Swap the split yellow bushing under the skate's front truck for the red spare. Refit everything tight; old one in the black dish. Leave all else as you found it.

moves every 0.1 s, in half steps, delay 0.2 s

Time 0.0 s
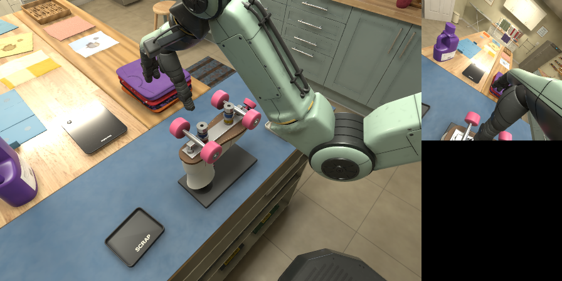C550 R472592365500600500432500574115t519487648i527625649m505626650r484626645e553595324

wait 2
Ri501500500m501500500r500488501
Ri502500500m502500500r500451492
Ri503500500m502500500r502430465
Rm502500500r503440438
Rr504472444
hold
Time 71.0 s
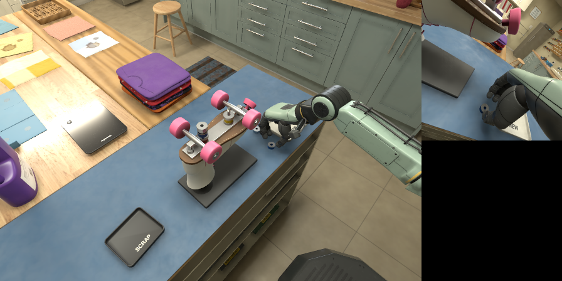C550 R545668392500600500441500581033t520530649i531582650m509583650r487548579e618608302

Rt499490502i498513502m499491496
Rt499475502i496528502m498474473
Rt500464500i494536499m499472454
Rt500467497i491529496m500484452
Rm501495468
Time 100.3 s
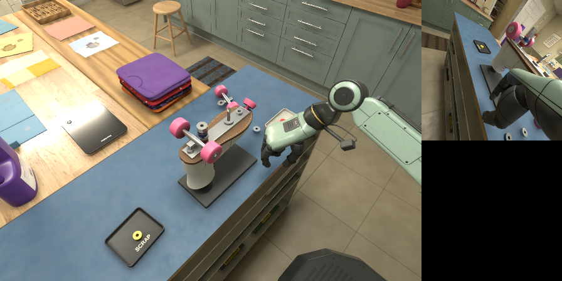C550 R542658362500600500400500501018t519530649i520582650m508552589r487549579e621608297

R515504552
R517506551
R515506550
R515504550
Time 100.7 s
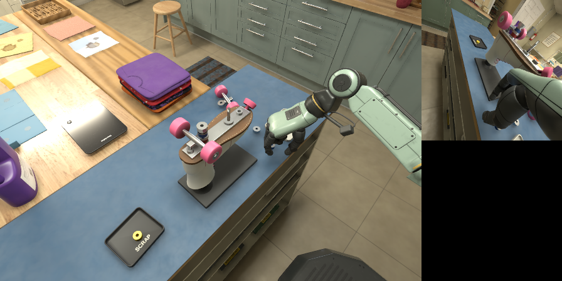C550 R546659373500600500400500501018t519530649i520582650m508552589r487549579e617608303

R516508547
R510524531
R504538515
R501540504
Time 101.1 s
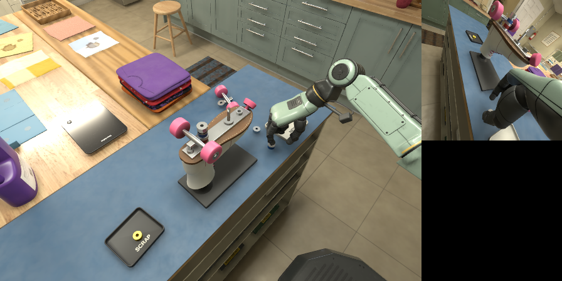C550 R549661385500600500400500501018t519530649i520582650m508552589r487549579e614608312

R500534500t500502500i500496500
R499520498t500505500i501493500
R500508500t500505500i501493500
Rt500505500i501493500
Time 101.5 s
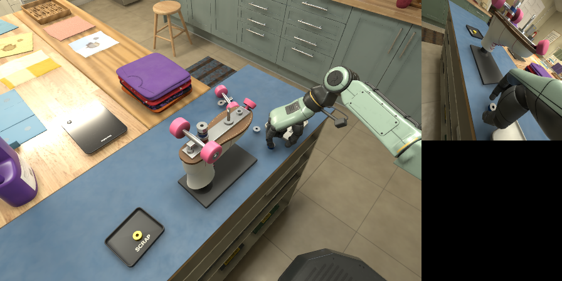C550 R550669386500600500400500501018t519530649i520582651m508552589r487549579e614607313

Rt500505500i501493500
Rt500504500i501493500
Rt500505500i501493500
Rt500505500i501493500
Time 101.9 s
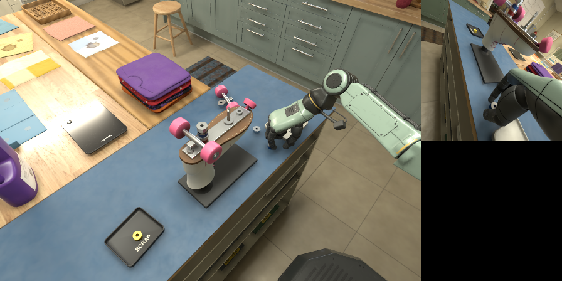C550 R550670386500600500400500501007t520536649i521573651m508552589r487549579e614607313

Rt500505500i501494500
Rt500505500
Rt500505500i500497499
R500500503t500501500i499504500
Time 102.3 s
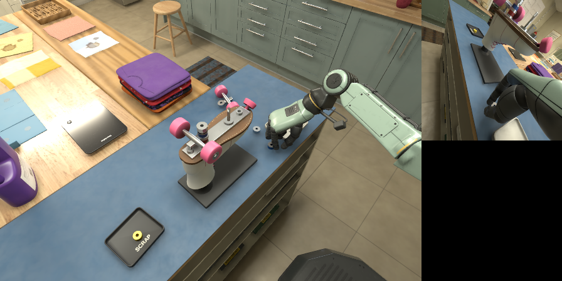C550 R550670386500600500400500501000t520543649i523564651m508553589r487549579e614607312

R506498513500498500500t500497500i499508500
R513494528500496500500t500492500i499511500
R521488550500494500500t500490500i499512500
R527488566500492500500t499489500i498512500
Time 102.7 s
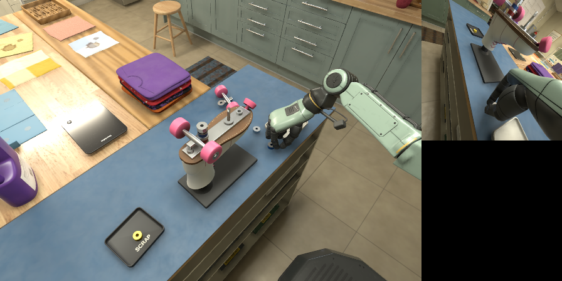C550 R551670388500600500400500500000t520544649i522568650m508553589r487549579e613607315

R527488579500488500500t500491500i499509500
R526492588500486500500i499505500
R521496587500488500500
R514498577500488497500
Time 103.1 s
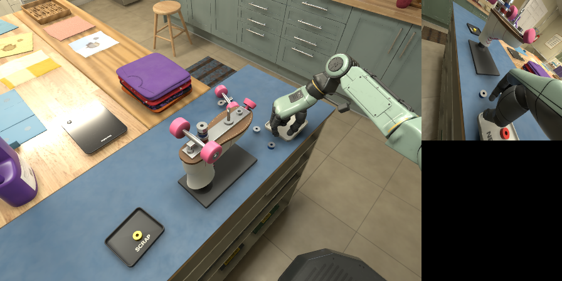C550 R556667404499600500400499492016t519532649i520581650m508553589r487549579e610603332

R511500556502490499500
R506500539502492499500
R503500519
hold
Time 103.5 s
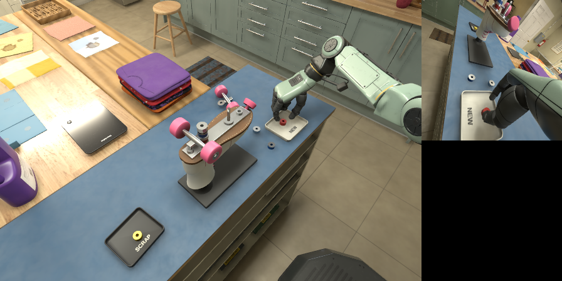C550 R559667418500600500401500484018t520530649i520582650m508553589r487549579e609597345

hold
hold
hold
hold
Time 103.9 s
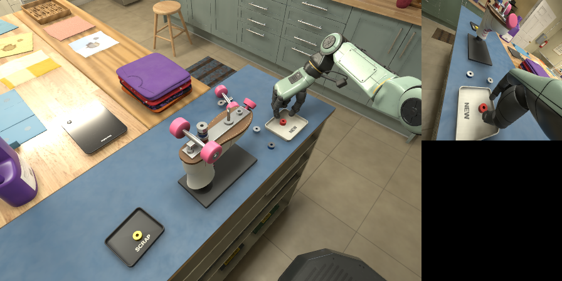C550 R560667420500600500402500482018t520530649i520582650m508553589r487549579e608595348

hold
R500514497
R502528496
R500530497
R500526500t500503500i500497500
